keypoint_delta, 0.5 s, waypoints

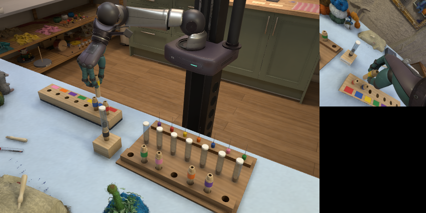R -217 474 799, -1 100 -1, -51 -1 -86, 14, tips 15 31 124, 24 58 126, 6 61 125, -10 43 56, -22 42 50. Base. Camera 666, 1 58 81, 100 -1 0

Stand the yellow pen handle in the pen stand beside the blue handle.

R427554565492500489505500512t503517494i498491497m500491496r500500500l501500500 B500500500
